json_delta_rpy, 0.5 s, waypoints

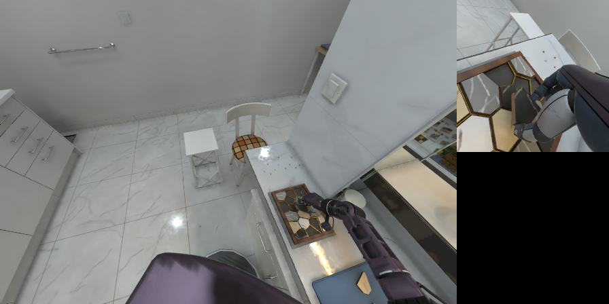R 472 -190 67, 1 2 -100, 58 82 2, 25, tips 12 13 105, 12 63 106, 5 37 55, -9 35 49, -18 35 44. Base. Camera 119 27 767, 56 25 -79, 41 -91 0

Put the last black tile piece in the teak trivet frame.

{"arm": {"position": {"x": 66.8, "y": 45.8, "z": -14.2}, "rotation": {"roll": -0.2, "pitch": -0.4, "yaw": -2.1}, "grip": 0.12, "thumb": {"thumb_x": 0.4, "thumb_y": 8.7, "thumb_z": -0.9}, "index": {"index_x": 0.9, "index_y": -8.1, "index_z": -1.1}, "middle": {"middle_x": 0.0, "middle_y": 0.1, "middle_z": 0.0}, "ring": {"ring_x": 0.0, "ring_y": 0.1, "ring_z": -0.3}, "little": {"little_x": 0.3, "little_y": 0.1, "little_z": 0.1}}, "base": {"forward": 0.0, "left": -0.1, "turn_left": 0.0}}
